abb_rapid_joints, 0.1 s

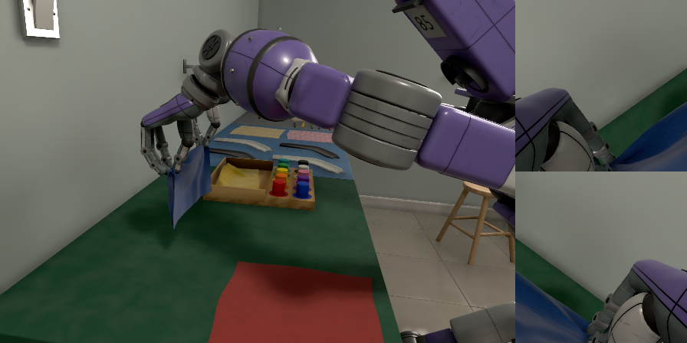R joints 137 24 -81 69 68 -77 44, 711 -93 183, 2 0 -100, 100 4 2, 0, tips 15 36 122, 21 47 125, 4 44 124, -13 47 122. L joints 144 27 -93 71 75 -72 46, 710 111 184, 2 0 -100, -100 2 -2, 0, tips 16 -32 123, 21 -46 124, 4 -45 124, -13 -47 121. Torso joints 237. Base. Camera 458 742 385, 13 -95 -29, -99 -15 6
T_ROB_R: MoveAbsJ [137.3,24.0,-81.0,69.4,67.6,-77.3,43.5], vmax, fine, tool0;
T_ROB_R: g_MoveTo 0.0;
T_ROB_R: Set_thumb [15.3,36.2,122.5];
T_ROB_R: Set_index [21.1,47.4,124.7];
T_ROB_R: Set_middle [4.1,43.6,123.6];
T_ROB_R: Set_ring [-12.9,47.2,121.7];
T_ROB_L: MoveAbsJ [143.8,26.6,-92.5,70.8,75.3,-71.8,46.1], vmax, fine, tool0;
T_ROB_L: g_MoveTo 0.0;
T_ROB_L: Set_thumb [15.9,-31.7,123.4];
T_ROB_L: Set_index [21.0,-46.5,124.3];
T_ROB_L: Set_middle [3.5,-45.4,124.4];
T_ROB_L: Set_ring [-12.8,-47.4,121.1];
Set_torso [237.2];
Set_base [0.0,0.0,0.0];

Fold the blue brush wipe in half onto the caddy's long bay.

T_ROB_R: MoveAbsJ [137.3,24.1,-81.0,69.4,67.6,-77.3,43.4], vmax, fine, tool0;
T_ROB_R: Set_thumb [20.3,71.7,103.3];
T_ROB_R: Set_index [17.9,22.6,110.5];
T_ROB_R: Set_middle [5.3,34.8,118.0];
T_ROB_R: Set_ring [-12.8,47.1,121.7];
T_ROB_L: MoveAbsJ [143.8,26.5,-92.6,70.8,75.3,-71.9,46.1], vmax, fine, tool0;
T_ROB_L: Set_thumb [20.7,-71.5,103.3];
T_ROB_L: Set_index [18.2,-23.9,110.9];
T_ROB_L: Set_middle [5.8,-34.3,117.7];
T_ROB_L: Set_ring [-12.7,-48.2,121.1];
Set_base [0.2,-31.0,0.1];
